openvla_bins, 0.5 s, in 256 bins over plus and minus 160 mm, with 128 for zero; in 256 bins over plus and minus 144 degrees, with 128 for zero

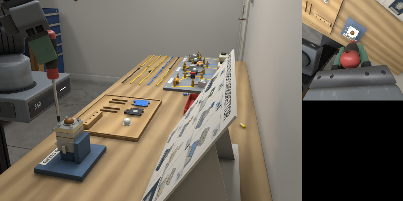R -219 -96 599, 25 85 47, 44 34 -83, 32. Base. Camera 1221, 1 -93 -36

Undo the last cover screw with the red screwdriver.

129 125 137 127 178 147 0 128 128 128
